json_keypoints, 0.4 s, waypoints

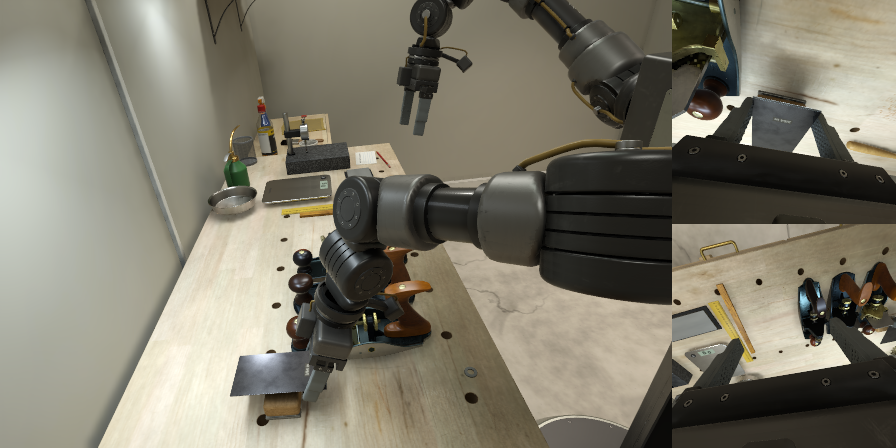R 460 -367 285, 21 10 -97, -4 99 9, 110. L 705 71 61, 37 -2 -93, 4 100 0, 72. Camera 646 469 543, 0 -86 -51, -99 5 -9
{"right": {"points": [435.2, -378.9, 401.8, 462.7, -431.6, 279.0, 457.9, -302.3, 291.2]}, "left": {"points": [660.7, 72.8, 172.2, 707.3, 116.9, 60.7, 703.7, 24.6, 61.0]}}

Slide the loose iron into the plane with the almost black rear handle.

{"right": {"points": [389.3, -424.2, 369.2, 473.1, -446.7, 265.0, 448.8, -326.6, 296.2]}, "left": {"points": [649.2, 74.3, 244.5, 696.8, 112.1, 133.2, 691.1, 30.1, 133.3]}}
